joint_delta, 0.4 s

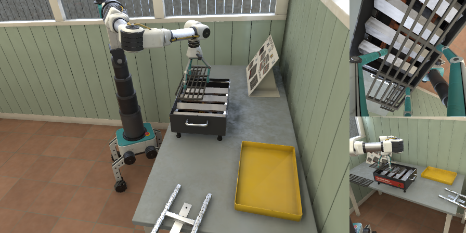R joints 53 90 -61 108 -93 82 48, 379 -452 213, 0 0 -100, -88 48 0, 152, tips 0 -67 199, 78 46 201, -78 46 201. Torso joints 455. Base. Camera -56 -1720 908, 19 80 -57, 96 -28 -9

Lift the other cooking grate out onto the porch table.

R594263493397422616601485t500546495i436463502m562462503 T501 B500500500
